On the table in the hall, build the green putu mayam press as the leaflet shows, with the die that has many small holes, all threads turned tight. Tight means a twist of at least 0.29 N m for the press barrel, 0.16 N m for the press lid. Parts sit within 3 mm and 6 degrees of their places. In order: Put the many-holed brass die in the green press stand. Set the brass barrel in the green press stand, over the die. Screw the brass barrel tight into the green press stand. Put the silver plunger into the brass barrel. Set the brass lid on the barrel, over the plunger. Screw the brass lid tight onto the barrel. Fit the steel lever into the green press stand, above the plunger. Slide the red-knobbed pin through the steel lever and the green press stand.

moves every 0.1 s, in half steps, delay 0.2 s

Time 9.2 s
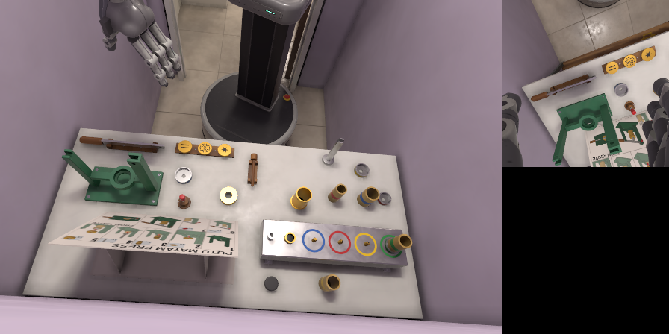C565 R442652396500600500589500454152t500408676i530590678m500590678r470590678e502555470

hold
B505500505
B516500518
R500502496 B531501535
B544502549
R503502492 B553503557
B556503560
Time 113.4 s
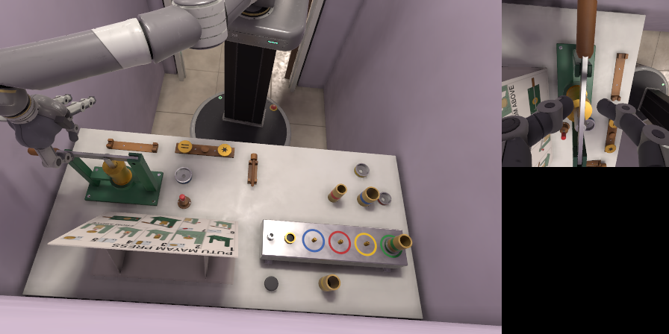C565 R405671341502599511506489599029t500473676i530624657m500525678r470624658e491608385

R602492482498498500500e602486490
R601504482496498501500e600490494
R601514482498498500500e595496499
R599526482498496500500e591504502
R591540484496494499500e585514502
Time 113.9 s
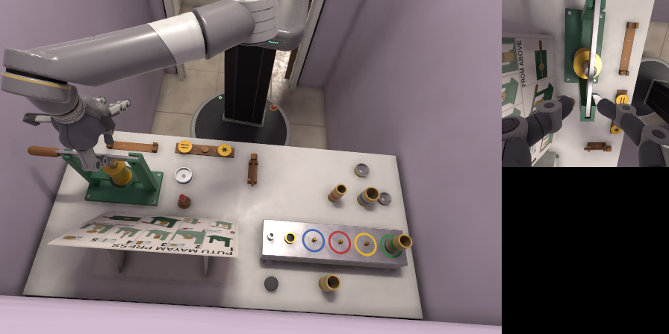C565 R432668336500600507504493600029t500472676i530624657m500525678r470623658e519604383

R582554483496494499500
R572568484498494500500
R563580485498494500500
R553588487496494499500
R541592488496494499500
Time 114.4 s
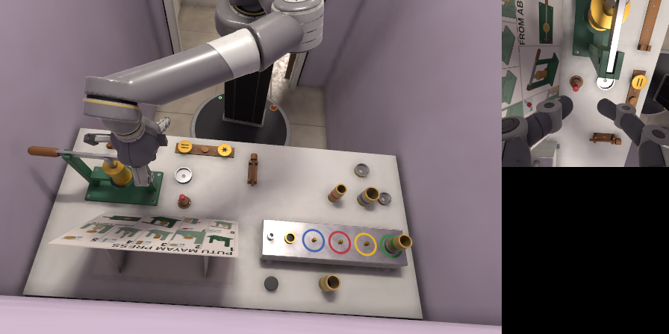C565 R454680332500600504499496600029t500472676i530624657m500525678r470623658e536609383

R531594490496494501500e530554496
R525596493498494500500e524560495
R518592496498494500500e518560496
R510574497
R504552499
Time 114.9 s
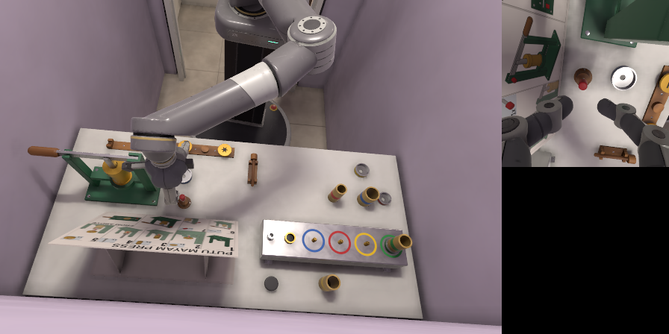C565 R465706329500600501494499600029t500472676i530624657m500525678r470623658e546623382

R502526500
R500508500
hold
hold
R500518500
R500534502t500504500m500496500
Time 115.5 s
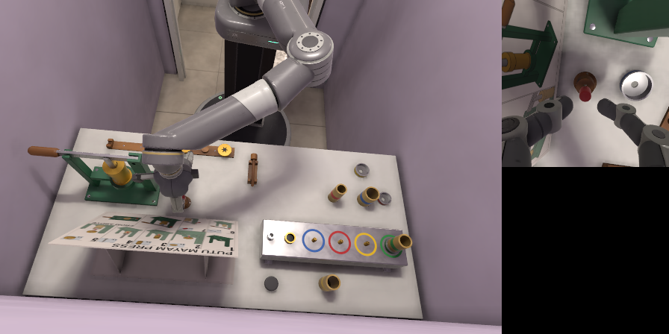C565 R466718328500600500492500600029t500472676i530624657m500525678r470623658e547630381

R500540502
R500532500t500504500m500495500
R500520500t500504500m500495500
Rt500504500m500495500
Rt500504500m500495500
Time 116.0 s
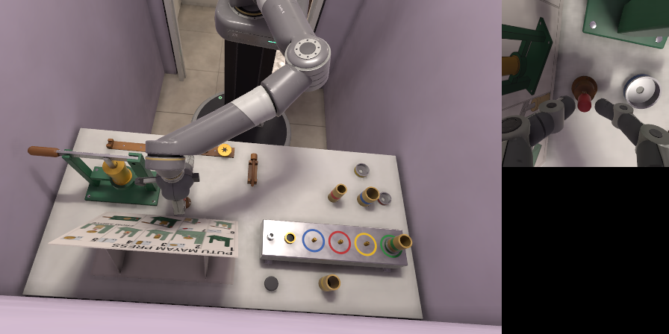C565 R466726329500600501492499600021t500476676i530624657m500521678r470623658e546635381

Rt500504500m500495500
Rt500501500m500499500
R500500500t500509496i500497502m500484493r500499500
Rt500519491i500494505m500470484r500496503
Rt500526487i500493506m500461477r500493506
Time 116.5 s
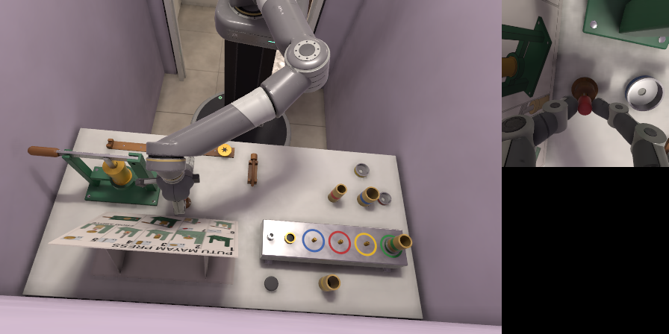C565 R466727329500600500492500600015t500479676i530624657m500517679r470623658e546635381

R500496500i500492506m500463478r500493505
R500492500i500492506m500462479r500494504
R500484500t500524489i500492506r500495504
R500476500i500492505r500492505
R500462500i500492505
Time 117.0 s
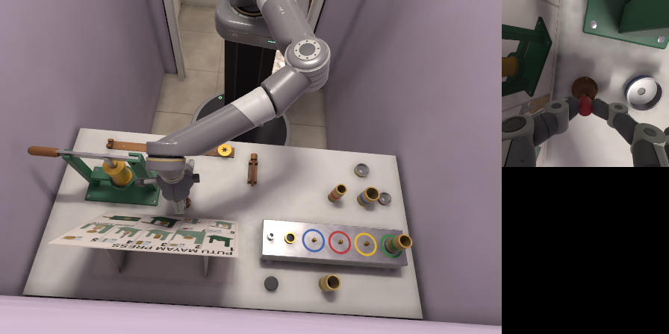C565 R466726329500600500492500600011t500481674i530615665m500515677r470612667e547635381

R500454500i500492505r500495503e505478503
R500458500i500492505r500496502
R500470502i500492504r500496502
R500484500
Rr500496502
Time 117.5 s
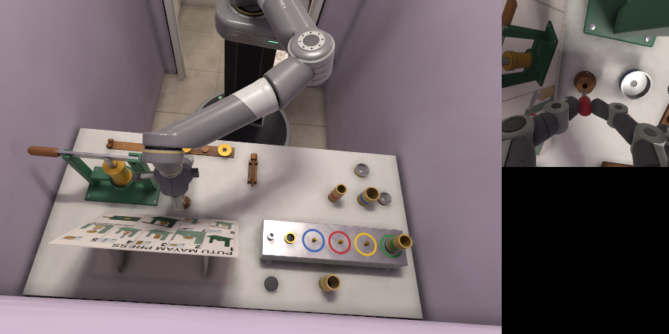C565 R466716329500600500492500600011t500481675i530603673m500515677r470604672e547629382

Ri500496501r500496502
hold
R498496502498500500500
R495472509494500499500r500498501
R490448516486500498500
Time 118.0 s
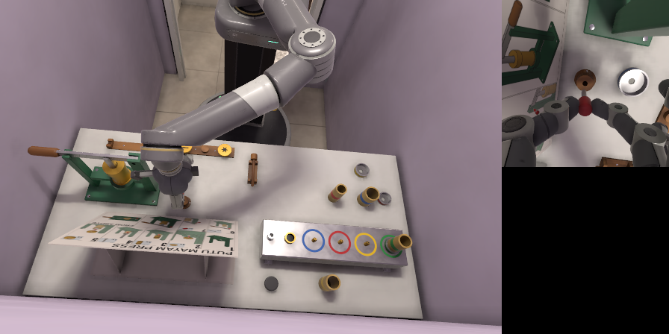C565 R466714329500600500492500600011t500481675i530594676m500515677r470598675e548628382

R480438533471500498500
R473440550457500496500e519430524
R470452559449500495500
R466466563447500495500
R466476563447502495500
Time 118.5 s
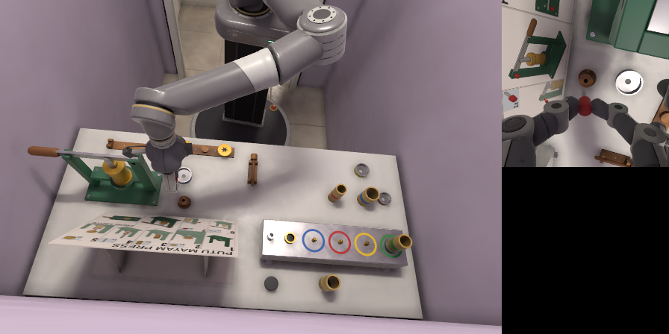C565 R462702335502598479492521597011t500481675i530594676m500515677r470597676e551615386

R466480561447502495500e438440504
R468484559447502497500e415452498
R467486557449504497500e389454499
R469488551451504497500e378470497
R470490547455502498500e378496493
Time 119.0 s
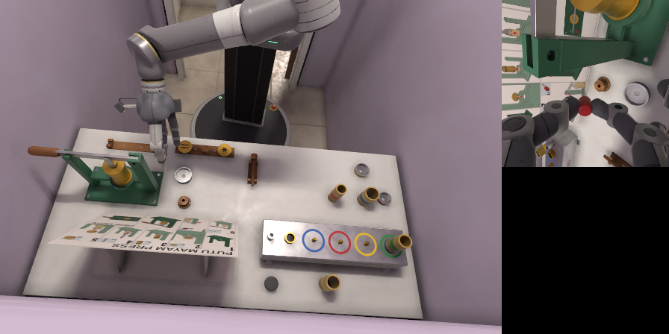C565 R453694351505574433495567574010t500481675i530594676m500515677r470597676e537597388

R473490540457502498500e374504497
R476492534459504498500
R478492531462504499500
R479492523460506499500
R478490513458508500500e375526529
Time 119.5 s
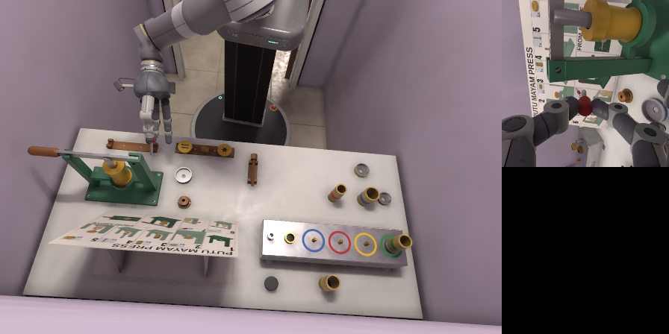C565 R446690362502539408499592539010t500481675i530594676m500515677r470597676e504594388

R477492495462508501500e404528523
R486496470476506501500e450516515
R495498462488502500500e486506504
R499500478e498502500
hold
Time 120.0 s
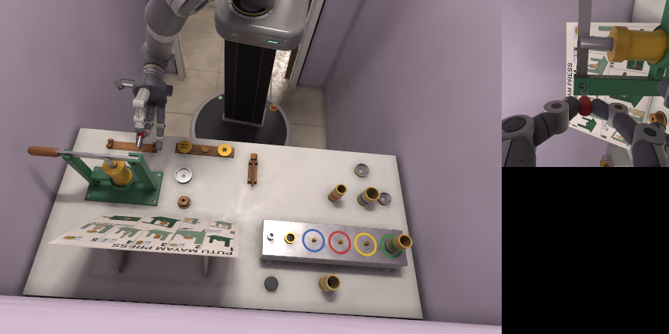C565 R439687361494505400500600505010t500481675i530594676m500515677r470597676e477598394

hold
hold
hold
R501500496
R503500492e499494504
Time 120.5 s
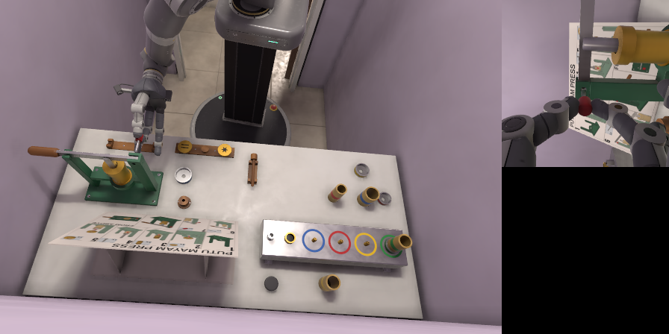C565 R439687360494505400501600505010t500481675i530594676m500515677r470597676e477598394

R502500486e495490509
R498498486e497492506
R498498484
R499500480
R501500476
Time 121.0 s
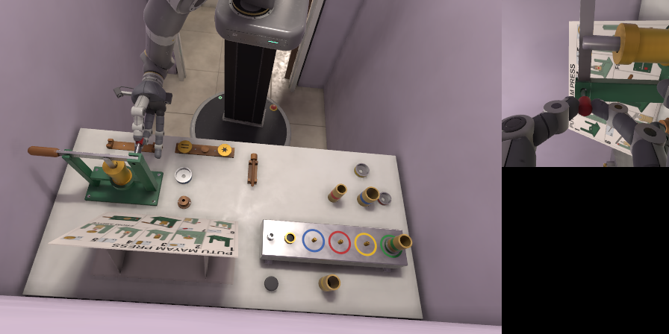C565 R440687357494505400501600505010t500481675i530594676m500515677r470597676e477596395

R498500474
R496498474
R499500476
R500500486
hold
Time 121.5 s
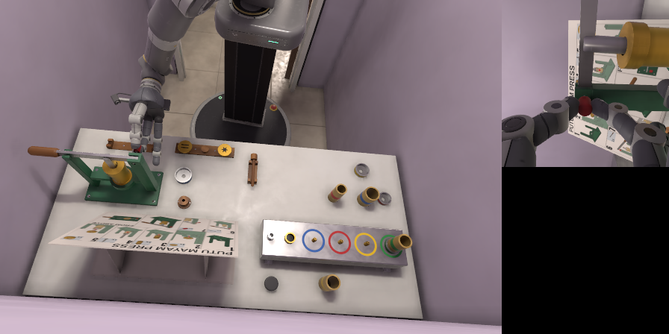C565 R439687350494505400501600505010t500481675i530594676m500515677r470597676e482597393

hold
Rt500518492m500470485r500499500
Rt500506498m500489496
Rt500499500m500501500r500501500
Rt500498500m500502500r500501500
Rt500497500m500503500
Rt500496500m500503500
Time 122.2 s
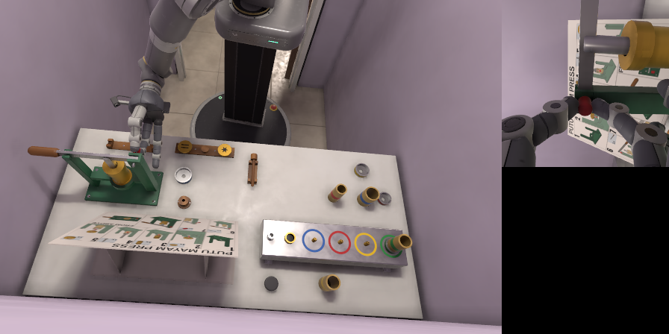C565 R439687349494505400501600505015t500480675i530594676m500518678r470597676e482597392

Rt500490500i500514493m500509500r500513492
Rt500492500i500517491m500511500r500520487
Rt500495501i500521488r500520487
Rt500498501i500515490m500503501r500515489
R501500504i500512491r500510492
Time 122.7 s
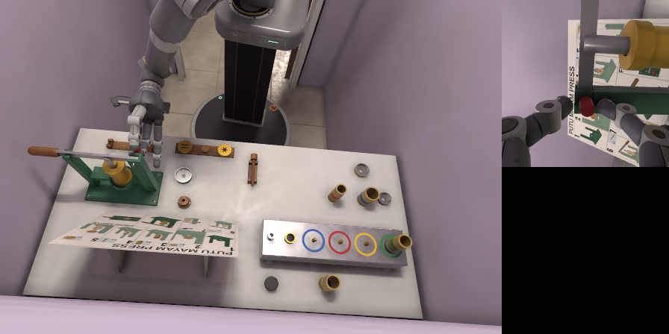C565 R439687349494505400501600505033t500471675i530610668m500528677r470614666e482597392

R501500520i500509493
R501498540m500499500r500504497
R502494558i500504497r500502498
R503490568e443478542
R505482568e435466559
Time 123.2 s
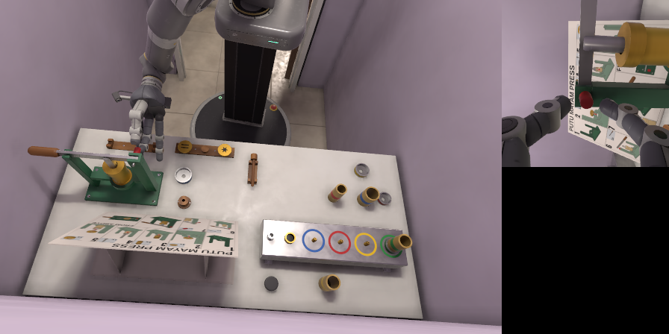C565 R439687355494505400501600505034t500470676i530624658m500528678r470624657e480596394

R504474562r500504496e446462562
R503476550r500505496e464470547
R503482534e478482531
R500490518r500504496e486490518
Rr500501499e493498507
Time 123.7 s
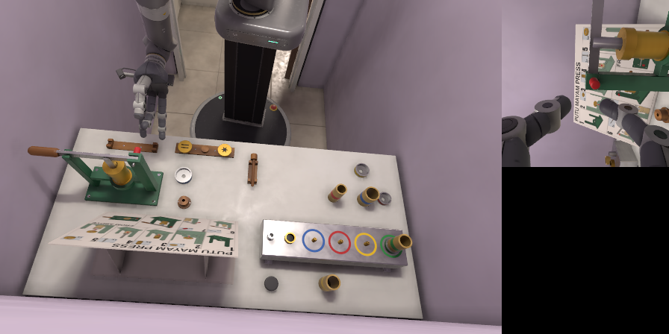C565 R441681372494505400501600505034t500470676i530625657m500528678r470623658e466587408

hold
hold
hold
hold
hold
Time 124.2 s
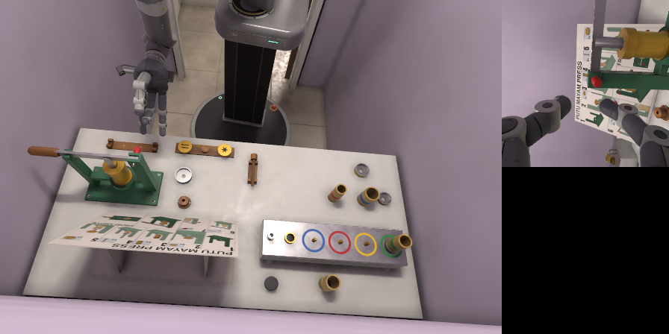C565 R441681372494505400501600505034t500470676i530625657m500528678r470625657e465587409

hold
hold
hold
hold
hold
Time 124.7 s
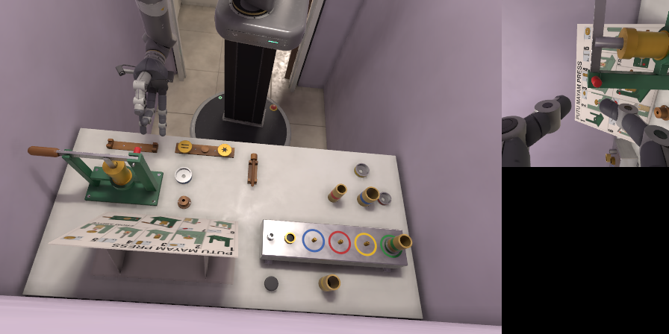C565 R440681372494505400501600505034t500470676i530625657m500528678r470624657e465587409

done
